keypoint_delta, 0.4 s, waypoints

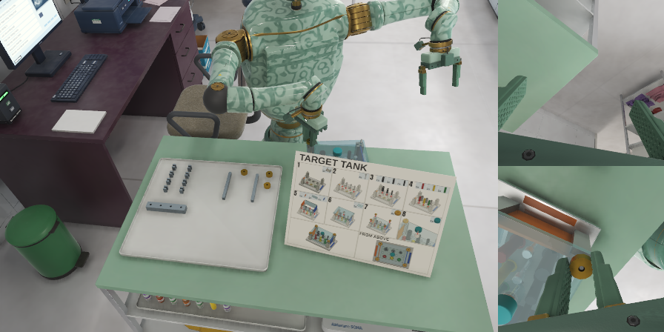R 134 942 988, -1 100 0, -60 0 80, 22. L 574 825 1087, 10 92 -37, 96 0 28, 110. Base. Camera 1056, -6 73 68, 100 8 0

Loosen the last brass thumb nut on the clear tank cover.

R501500501496499534507499468 L500500501 B500500500
